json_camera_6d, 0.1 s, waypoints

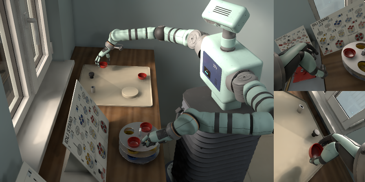R -217 -175 1964, -5 81 58, -87 25 -42, 49, tips 13 8 104, 18 69 105, 3 71 105. L 60 204 1162, -16 57 81, 96 -11 26, 26, tips 13 -13 91, 13 -66 92, 6 -37 63. Base. Camera 1070, 5 -81 -58
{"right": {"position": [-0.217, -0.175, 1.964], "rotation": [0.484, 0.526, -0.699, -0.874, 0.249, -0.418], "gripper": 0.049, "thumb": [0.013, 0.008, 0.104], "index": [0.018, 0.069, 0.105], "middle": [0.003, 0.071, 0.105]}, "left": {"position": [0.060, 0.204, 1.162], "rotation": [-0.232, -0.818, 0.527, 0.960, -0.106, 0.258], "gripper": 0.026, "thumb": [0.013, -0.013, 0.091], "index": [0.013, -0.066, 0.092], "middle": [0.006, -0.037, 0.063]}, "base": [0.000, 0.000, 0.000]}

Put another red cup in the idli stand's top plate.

{"right": {"position": [-0.205, -0.175, 1.918], "rotation": [0.488, 0.525, -0.698, -0.872, 0.248, -0.423], "gripper": 0.034, "thumb": [0.013, 0.017, 0.104], "index": [0.018, 0.064, 0.105], "middle": [0.003, 0.067, 0.105]}, "left": {"position": [0.061, 0.204, 1.161], "rotation": [-0.232, -0.818, 0.526, 0.960, -0.106, 0.259], "gripper": 0.026, "thumb": [0.013, -0.013, 0.091], "index": [0.013, -0.066, 0.092], "middle": [0.006, -0.037, 0.063]}, "base": [0.000, 0.001, 0.001]}
